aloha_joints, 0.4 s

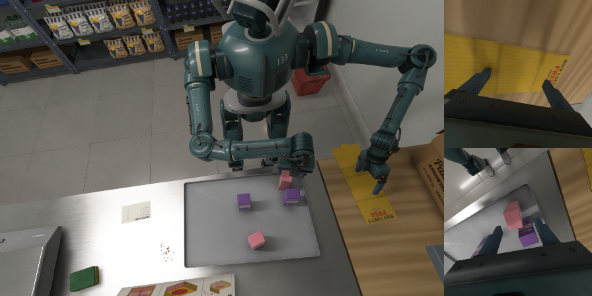R joints 80 4 -75 86 78 -102 -84, 432 55 157, 0 1 -100, 29 96 1, 68. L joints 81 74 -103 110 65 -56 -41, 457 368 35, 34 2 -94, 94 7 34, 109. Torso joints 488. Base. Camera 726 -144 977, -47 -4 -88, 10 99 -10
[1.420, 1.297, -1.802, 1.921, 1.126, -0.980, -0.718, 0.99, 1.393, 0.069, -1.318, 1.495, 1.370, -1.782, -1.471, 0.62, 0.488, 0.000, 0.000, 0.000]

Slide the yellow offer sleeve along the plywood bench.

[1.403, 1.434, -1.809, 1.948, 1.226, -1.015, -0.880, 1.00, 1.394, 0.066, -1.318, 1.490, 1.370, -1.782, -1.473, 0.62, 0.488, 0.000, 0.000, 0.000]
